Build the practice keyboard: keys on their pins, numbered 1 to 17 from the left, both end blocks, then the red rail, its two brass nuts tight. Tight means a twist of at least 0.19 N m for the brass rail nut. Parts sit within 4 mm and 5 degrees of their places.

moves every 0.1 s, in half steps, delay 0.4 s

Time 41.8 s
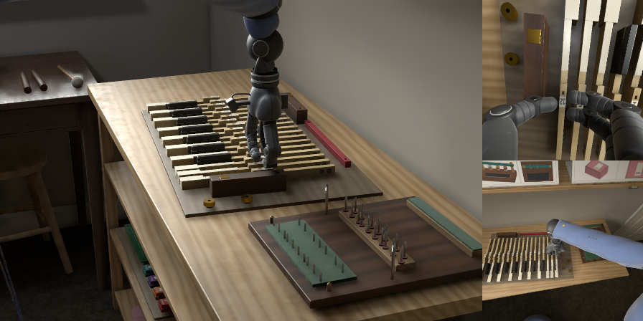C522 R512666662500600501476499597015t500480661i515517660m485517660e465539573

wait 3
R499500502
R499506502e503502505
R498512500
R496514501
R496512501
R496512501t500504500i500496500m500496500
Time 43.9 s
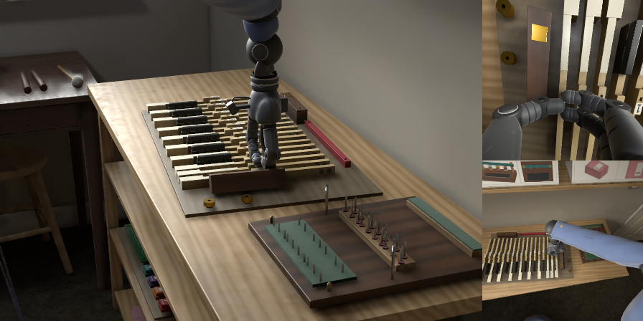C522 R512669662500600499476501597000t500492657i515507660m485507660e467539576

hold
Ri500500501m500500501
Ri500499500m500499500
Rt500497502i500501500m500501500
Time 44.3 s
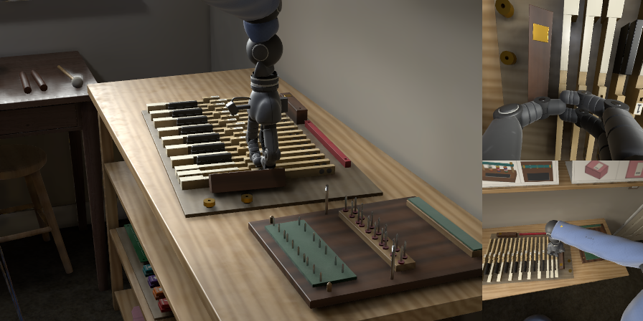C522 R512669663500600499476501597000t500493655i515505659m485505659e467539576

Rt500493503i500507500m500507500
Rt500489503i500511500m500511500
Rt500489503
Rt500491503
Rt500494502
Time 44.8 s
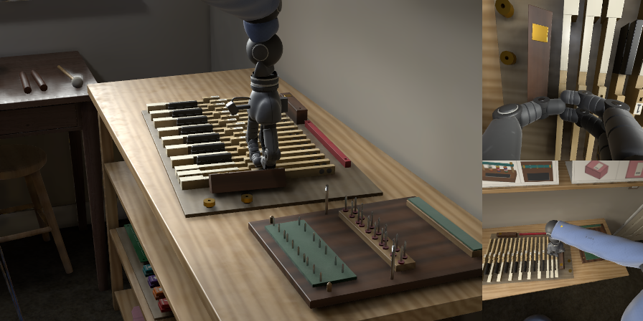C522 R512669663500600499476501597000t500493656i515506660m485506660e466539575

Rt500496502i500501500m500501500
hold
hold
Rt500498503
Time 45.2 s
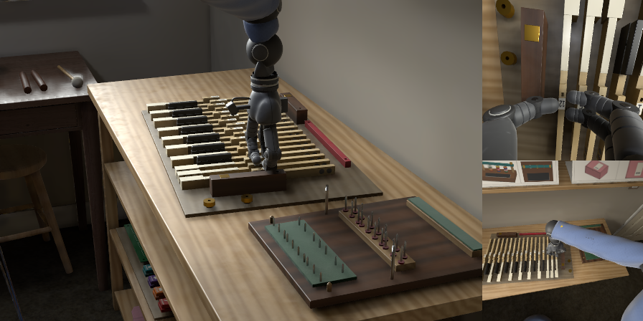C522 R512669662500600499476501597012t500482658i515516660m485516660e466539575

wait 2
R498502499t500499503
R498494499
R496488499
R496484499
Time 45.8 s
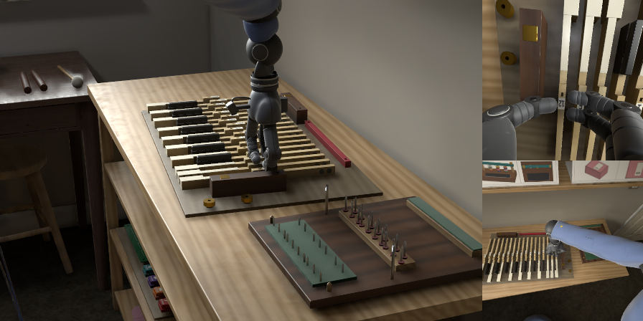C522 R512669662500600499476501597015t500480658i515517660m485517660e467539576

R496486501t500501499
R497490503t500502498
hold
hold
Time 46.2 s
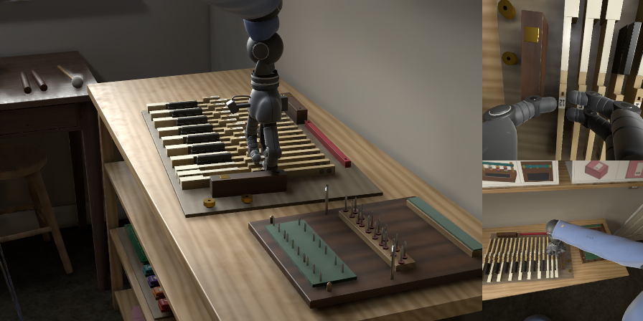C522 R512668662500600500476500597016t500479661i515517660m485517660e466539574

hold
hold
hold
hold
R498500500
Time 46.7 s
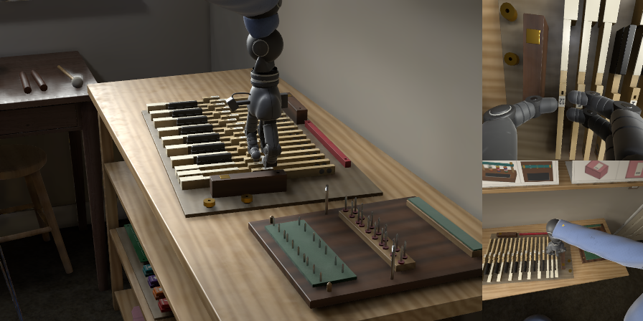C522 R512666662500600501476499597014t500481659i515517660m485517660e465538574

R498504500
R498512500
R498516500
R498512500
R496512501t500504500i500496500m500496500
Rt500505500i500495500m500495500
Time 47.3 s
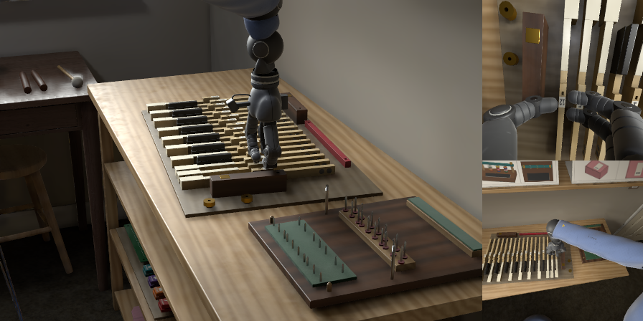C522 R512668662500600501476499597014t500481659i515517660m485517660e466539574

hold
Rt500504501i500495500m500495500
R498512499t500503501i500495500m500495500
Rt500503501i500495500m500495500
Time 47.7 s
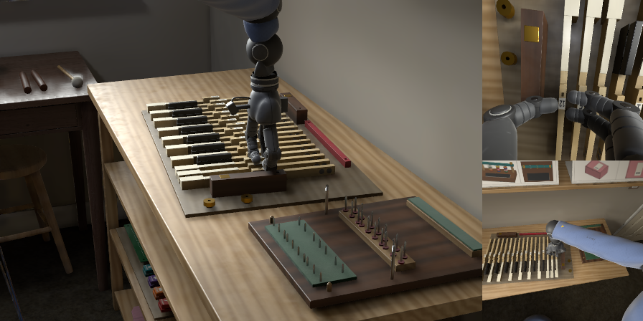C522 R512669662500600500476501597008t500484658i515514660m485514660e466540575

Rt500503501
Rt500498502i500499500m500499500
Rt500500501i500498499m500498499
Rt500502499i500496498m500496498
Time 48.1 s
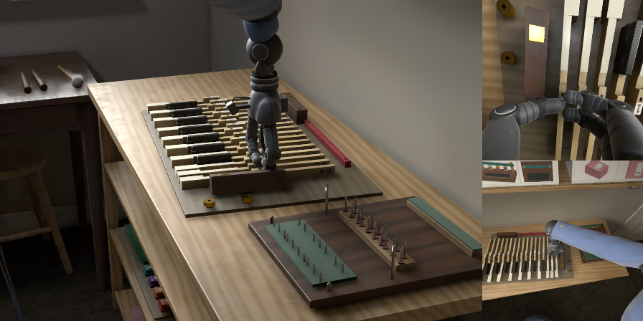C522 R512669662500600499476501597000t500489657i515509660m485509660e466540575

Rt500504498i500494497m500494497
Rt500504499
Rt500500502i500499500m500499500
Rt500497503i500500501m500500501
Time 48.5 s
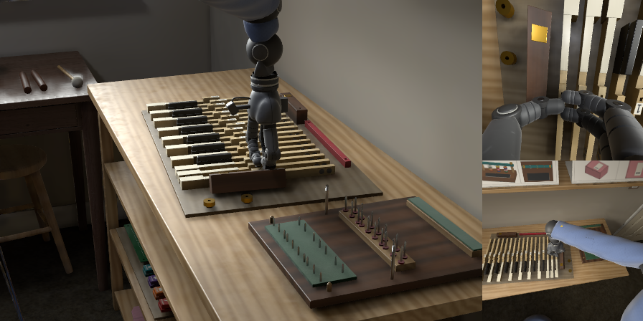C522 R512669662500600499476501597000t500492656i515507660m485507660e467540575

Rt500495503i500503501m500503501
Rt500491503i500508500m500508500
Rt500489503i500511500m500511500
Rt500489503
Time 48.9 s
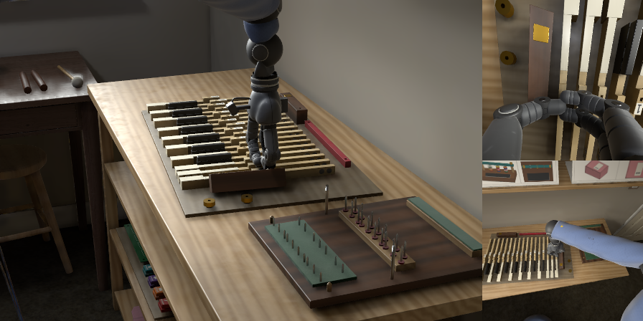C522 R512669662500600499476501597000t500494655i515505659m485505659e466540575

Rt500491503
hold
Rt500497502i500501500m500501500
hold
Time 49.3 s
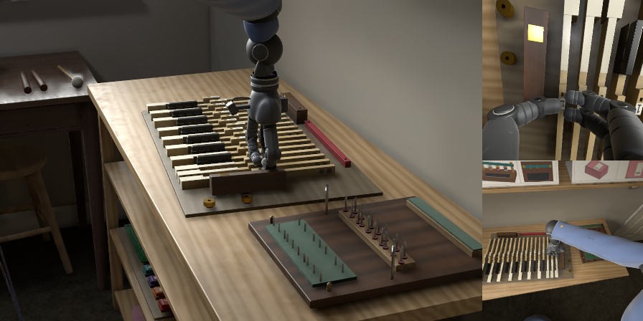C522 R512669662500600499476501597010t500483657i515515660m485515660e466540575

hold
hold
R497496497t500489503i500509500m500509500
R494484493t500487503e492496484
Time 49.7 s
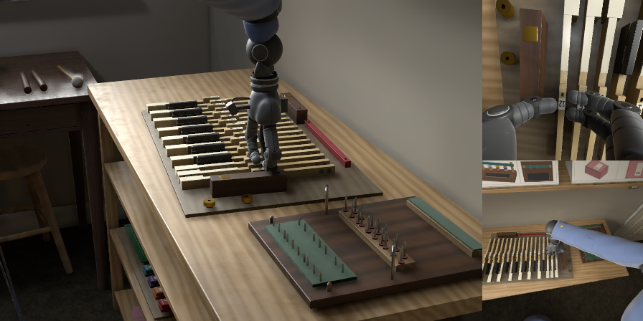C522 R512669662500600499476501597015t500480658i515517660m485517660e466540575

R484474477t500488501e480488464
R474470461502502500500t500496500
R464478449502504500500t500503499
R463488445500504500500t500505499
R472494454t500505499
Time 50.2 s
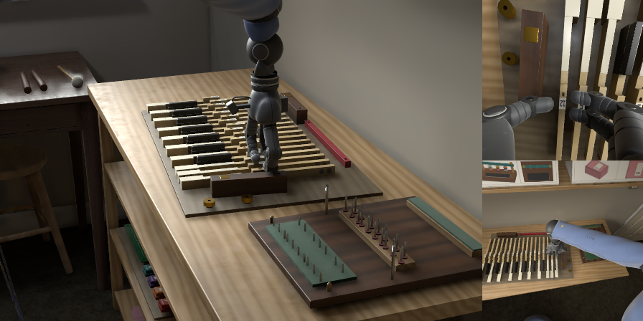C522 R512668662500600500476500597030t500471660i515523660m485523660e466539574

R482496470499502502500
R488496487
R495496495
R496498499500500500500
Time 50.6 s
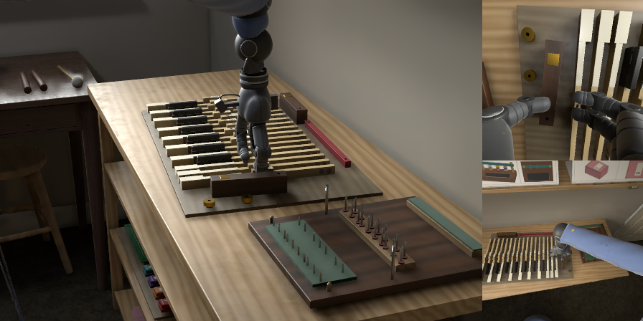C522 R505664650501600501479499598033t500471659i515526660m485526660e457538559

hold
hold
R498496500
hold
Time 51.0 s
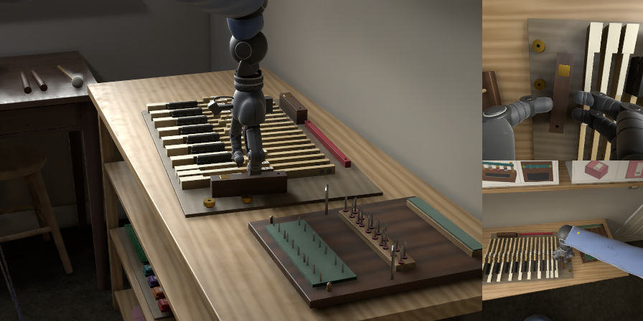C522 R503664646500600501479499598031t500473659i515526660m485526660e456538557

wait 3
R498500500500502500500
R498506500500504500500
R498512500500508498500
R496514501500510498500e502506501
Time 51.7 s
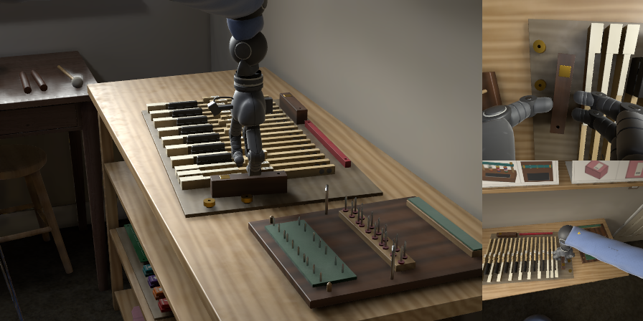C522 R503664646500600501479499598031t500473659i515526660m485526660e456538557

R496512499
R498506499
hold
R498498500
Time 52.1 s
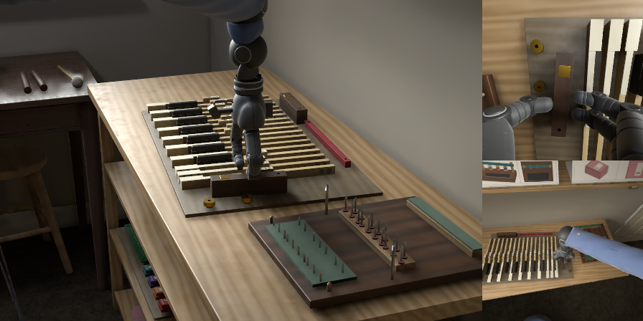C522 R503667646500600501485499599031t500473659i515526660m485526660e456539557

Rt500503500i500496500m500496500
Rt500504500i500495500m500495500
Rt500504500i500495500m500495500
Rt500503500i500495500m500495500
Rt500498499i500495500m500495500
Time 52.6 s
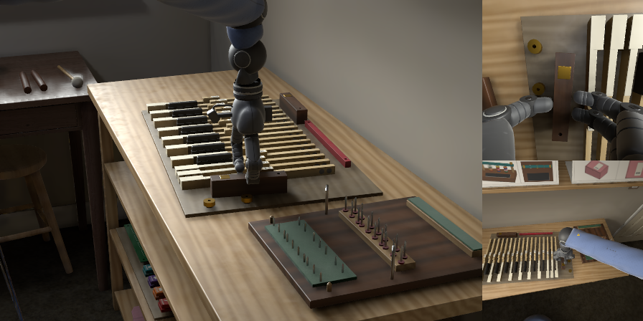C522 R503668646500600501485499599031t500473659i515526660m485526660e457540557

Rt500501498i500498499m500499499
Rt500503498m500499499
Rt500506498i500499499m500499499
Ri500498499m500497499
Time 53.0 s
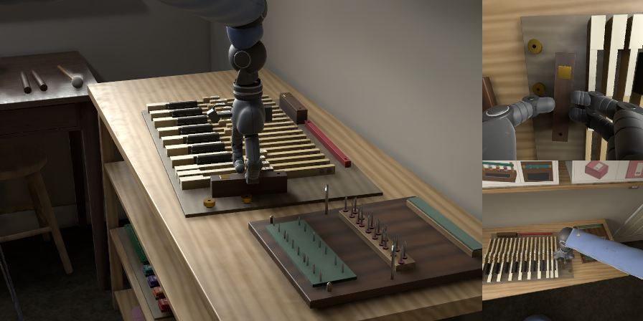C522 R503668646500600501485499599023t500476659i515521660m485521660e457540557

Ri500497499
Rt500506498i500496499m500496499
Rt500506497m500495498
R494496501t500507497i500495498
R488496501
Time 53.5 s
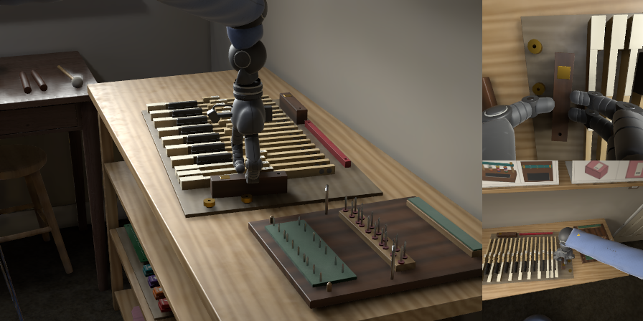C522 R503668646500600501485499599022t500476659i515520660m485520660e457540557

R479494499
R470494497t500508496i500494497m500494497
R464494495
R464494495t500509495i500492497m500492497
R466496496
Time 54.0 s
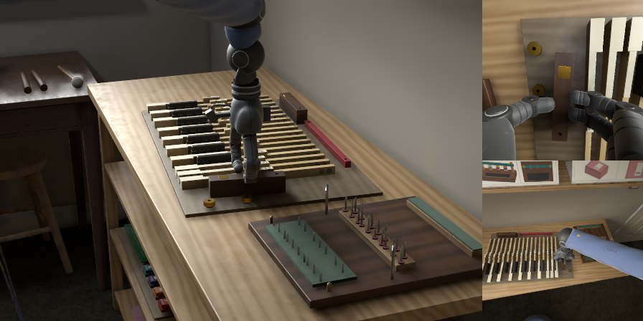C522 R501668646500600501485499599022t500476659i515520660m485520660e456540557

R471498499t500510495
R477500500e494498491
R484500500t500509496i500493497m500493497e497500495
Rt500503499i500498499m500498499
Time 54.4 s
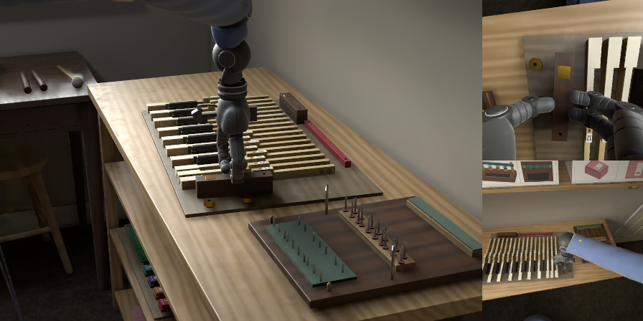C522 R494667644500600501485499599022t500476659i515520660m485520660e454541553

Rt500499500i500501500m500501500
Rt500497500i500502500m500502500
Rt500496500i500504500m500504500
Rt500496500i500506500m500506500
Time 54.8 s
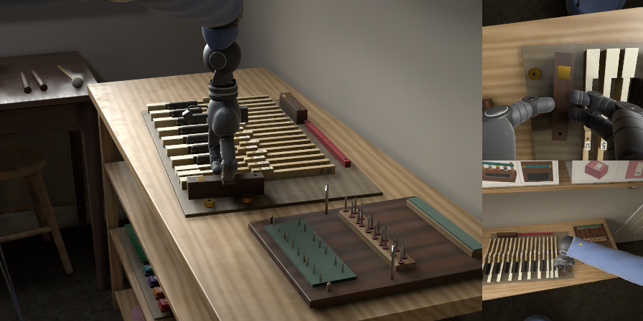C522 R490668644500600501485499599022t500476659i515520661m485520661e453540551

Rt500498500i500504500m500504500
hold
Rt500501500
Rt500501499
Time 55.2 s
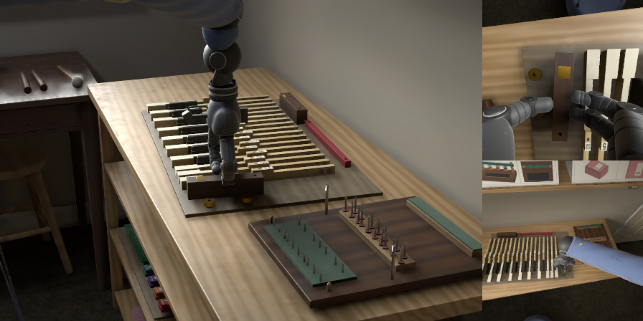C522 R490668644500600501485499599028t500473659i515523661m485523661e453541551

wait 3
R499486502t500505500i500494499m500494499
R503476505
R520478520500498500500
R538488536500496500500t500503500i500496500m500496500
R554496550500494500500i500497500m500497500e535490557
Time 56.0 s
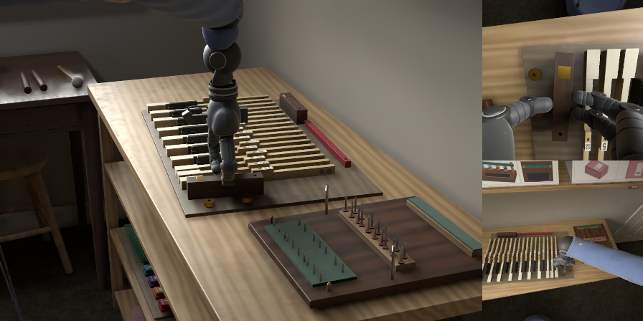C522 R490668644500600501485499599031t500472658i515526661m485526661e453541551

R565500560500490500500t500503500
R562498554500490500500t500500499
R548500543500492500500t500504498i500496499m500496499
R533502531t500501500i500499500m500499500
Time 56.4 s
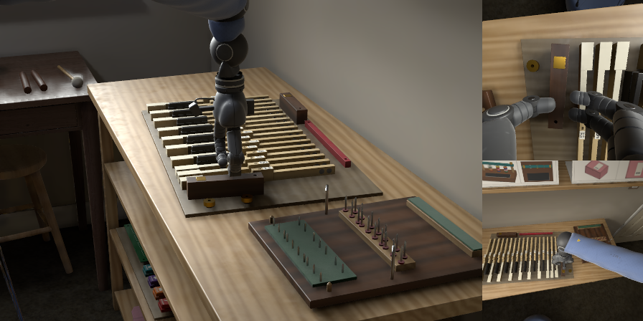C522 R495664648500600501484499599020t500477659i515520660m485520660e455539556

R520504520t500504499i500497499m500497499
R511502510t500500501i500501501m500501501
R504500507
hold
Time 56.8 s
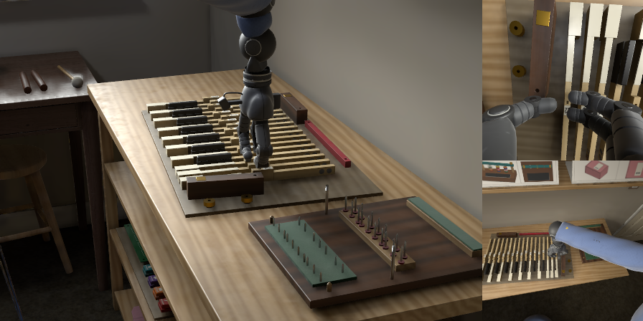C522 R509665659499600501477499597015t500480658i515517660m485517660e463538570

Ri500501500m500501500
R498496500
hold
hold
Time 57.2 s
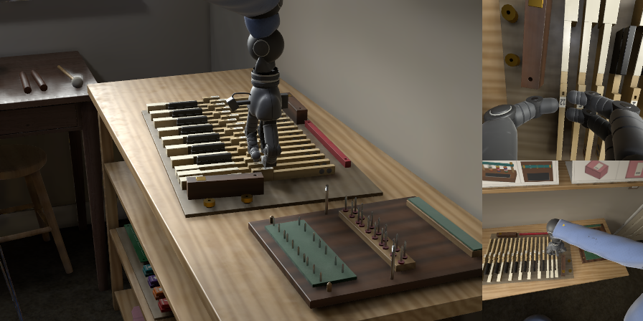C522 R512666662499600501477499597012t500482658i515516660m485516660e465539574

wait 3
R498500500
R498504500
R496510501e503504503
R497516503
R499512502
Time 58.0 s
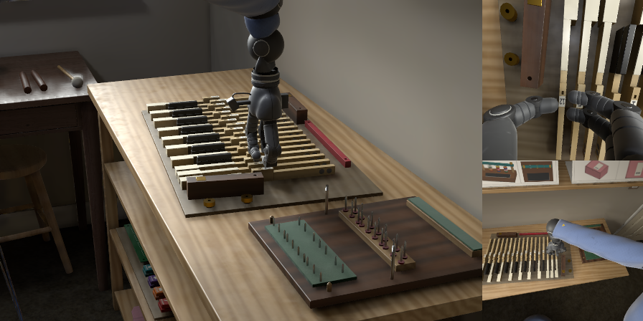C522 R512666662499600501477499597014t500481658i515517660m485517660e465539574

R498508500
hold
hold
R496498501500500498500t500504500i500496500m500496500
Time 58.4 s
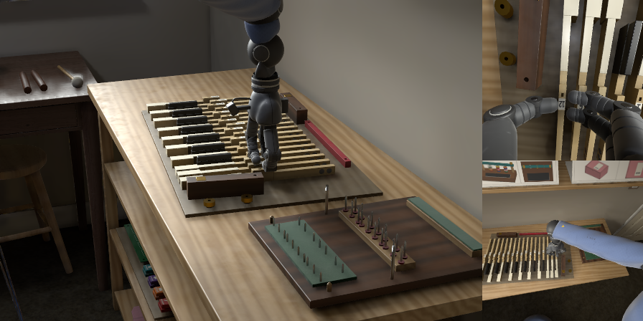C522 R512670662499600501477499597014t500481658i515517660m485517660e466539574

Rt500505500i500495500m500495500
hold
Rt500504500i500495500m500495500
Rt500500499i500499500m500499500
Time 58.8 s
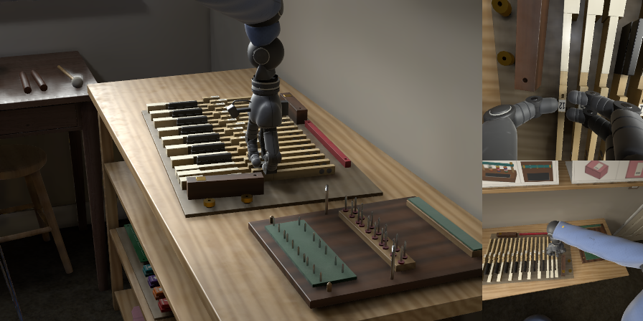C522 R512671662499600501477499597013t500482658i515517660m485517660e466540574

Rt500502498i500497498m500497498
R498498500t500505496i500496497m500496497
Rt500507496i500495497m500495497
Rt500508496i500494497m500494497
hold
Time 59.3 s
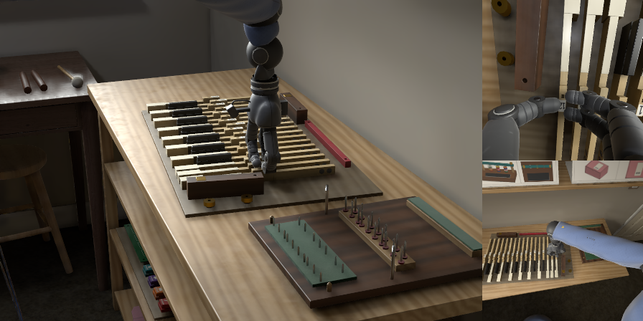C522 R512670662500600501477499597006t500485659i515513660m485513660e466540574

hold
R498486500
R498474500
R501452496
R505434486
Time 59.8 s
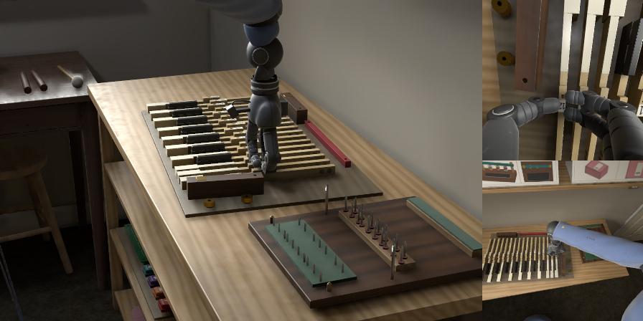C522 R512671662500600501477499597005t500485659i515513660m485513660e466540574

R515436469e482470478
R524452450
R539466426500498500500
R550476406500496500500
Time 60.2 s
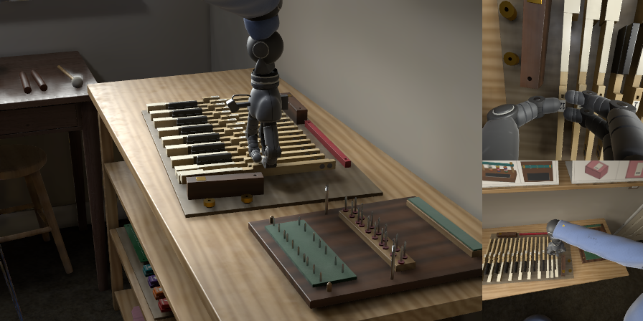C522 R512665661500600501477499597005t500485659i515513660m485513660e465538573

R555480395e478500462
R557478392498496500500e479496468
R557476394e480498470
R555480393500496498500e483502473
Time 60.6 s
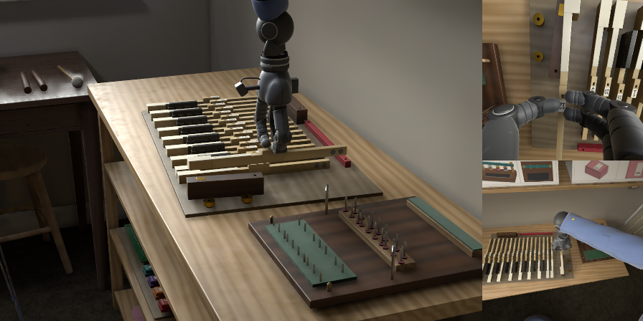C522 R519655651500600501476499597005t500485659i515513660m485513660e460533565

R556486390498496499500
R556492390498496499500
R557498392498496499500e501512498
R557502394500496498500e508510506
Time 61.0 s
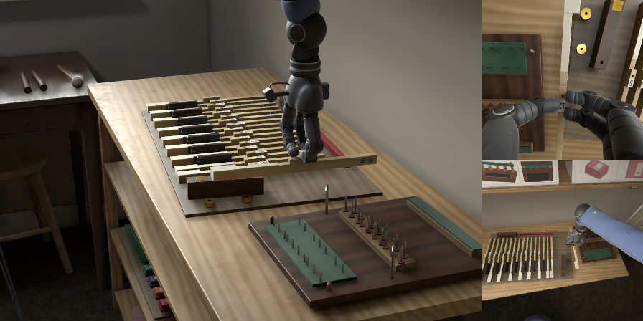C522 R532651627499600501473498596005t500485659i515513660m485513660e455532557

R556502397e514512513
R551502402498498499500
R541500419
R532502438
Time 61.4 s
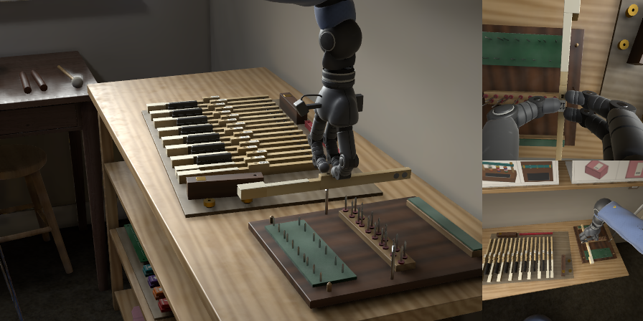C522 R547650599499600502470498595005t500485659i515513660m485513660e452534553

R521506460
R512506476
R505504488
R501502496
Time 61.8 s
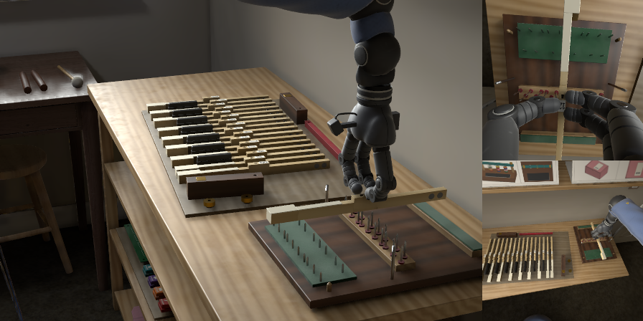C522 R558652579499600502468498595005t500485659i515513660m485513660e455536556

hold
R497496503500500498500
R497496503
hold
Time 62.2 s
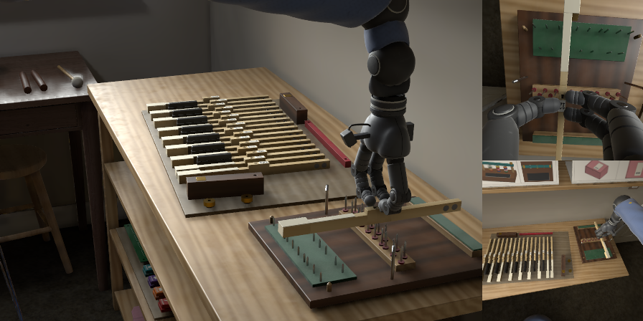C522 R561654573499600501468499595005t500485659i515513660m485513660e456538557

hold
hold
hold
hold
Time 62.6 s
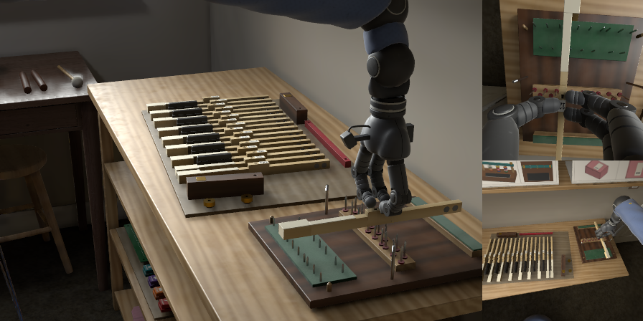C522 R561654573500600501468499595005t500485659i515513660m485513660e456538556

R500496502498500499500
R505498503497500497500
R508500506497500495500
R510500508495500495500
R508500506e515520517
R505498505e511524512
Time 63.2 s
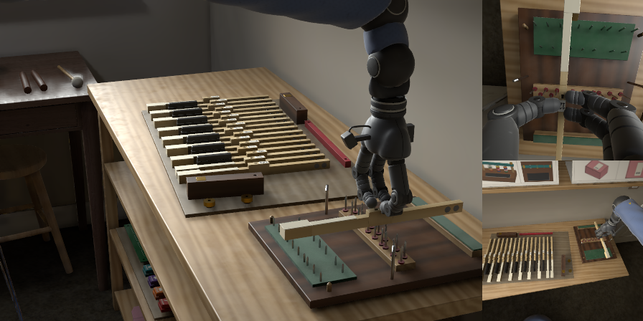C522 R562654574500600500468500595005t500485659i515513660m485513660e456538557

R500498502500500498500
hold
hold
R499494502
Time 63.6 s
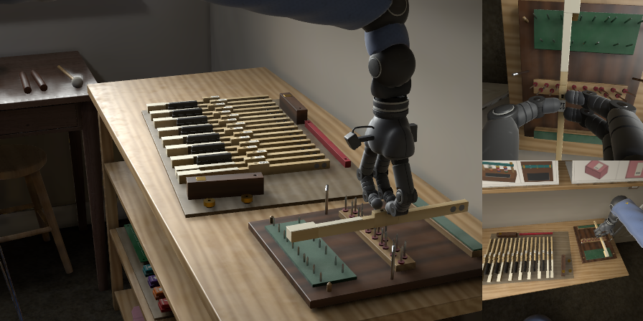C522 R564655575503600497468503595005t500485659i515513660m485513660e457539558

R499498502
R498502500
R496506501
R496510501
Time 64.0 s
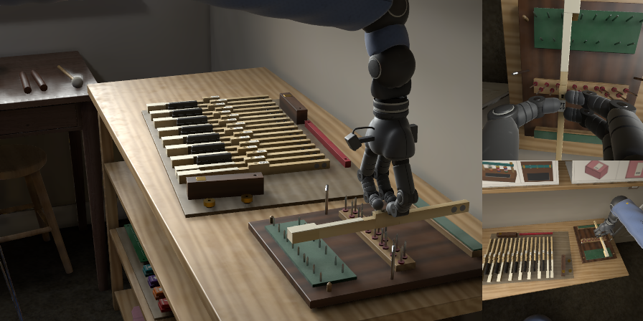C522 R565655575503600497468504595005t500485659i515513660m485513660e457540558

R496512501
R496514501
R496516501
R496514501
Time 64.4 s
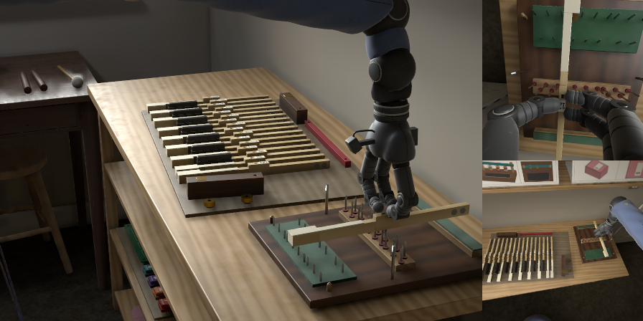C522 R565657575503600497468504595005t500485659i515513660m485513660e457541558

R497510503
R497506503t500506496i500496498m500496498
Rt500502499i500499500m500499500
Rt500499500i500501500m500501500
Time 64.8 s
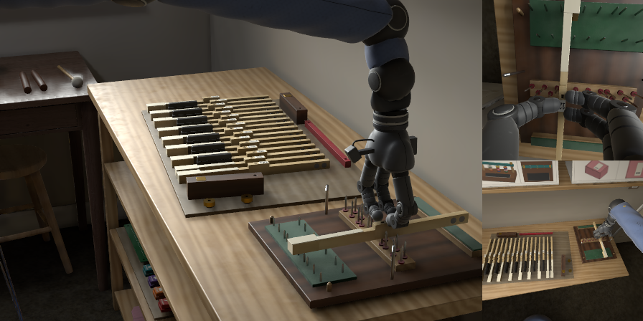C522 R565662575503600497468504595005t500485659i515513660m485513660e458543558

R498496500t500498500i500502500m500502500
Rt500496500i500504500m500504500
Rt500496500i500504500m500504500
hold
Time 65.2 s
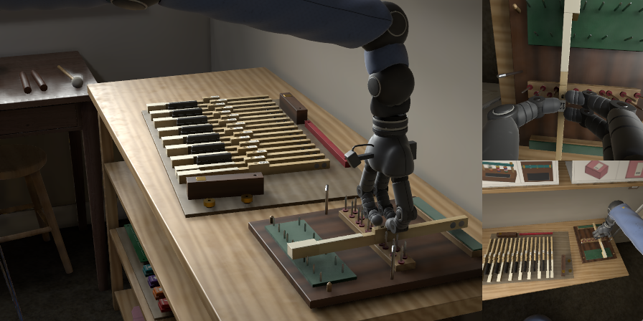C522 R565663575503600497468504595005t500485659i515513660m485513660e458544558

Rt500499500
hold
hold
R495484503
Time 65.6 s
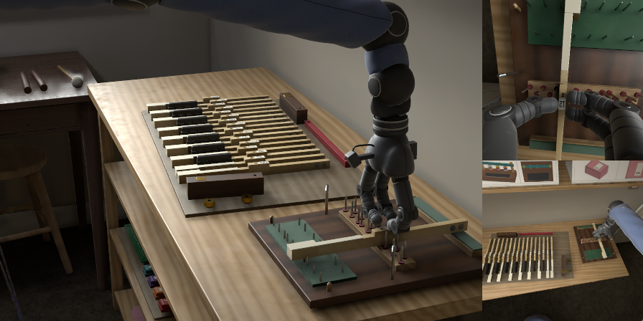C522 R565663575503600497468504595013t500481659i515516660m485516660e458544558

R492474508
R482474527
R471478549
R457484573e498490499
R445486593500502502500e498490500
R440484602502504501500e500496500
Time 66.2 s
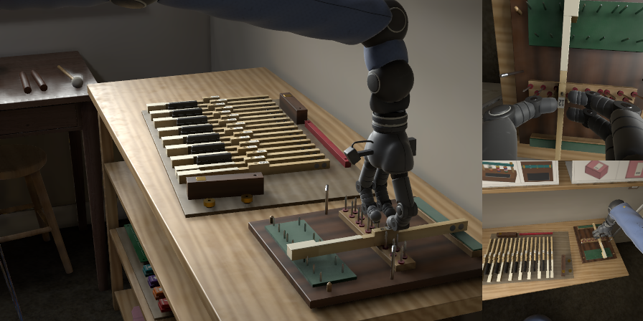C522 R564660576504600497468504595015t500480659i515517660m485517660e457542557

R437486607503504503500e503498505
R437492609503504503500e510500514
R438496611503504503500e513504517
R439502609e516504523
